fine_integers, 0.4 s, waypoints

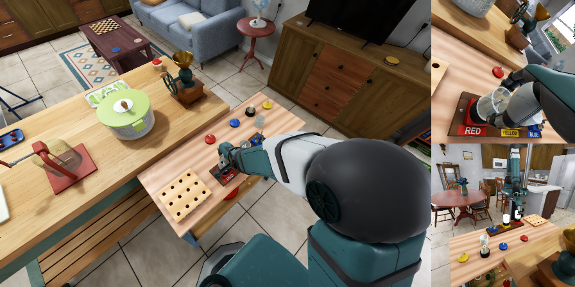R 245 474 124, 1 1 -100, 38 92 2, 48, tips 15 13 125, 24 76 125, 7 77 125. Base. Head 50 57. Camera -15 227 805, 35 42 -84, 77 -64 0
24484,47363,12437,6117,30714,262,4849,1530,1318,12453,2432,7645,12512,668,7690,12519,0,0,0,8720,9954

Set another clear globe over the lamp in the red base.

24559,47593,11646,5493,30596,101,3367,1585,2482,12352,2367,7093,12436,660,7142,12403,22,1,-9,8625,9943
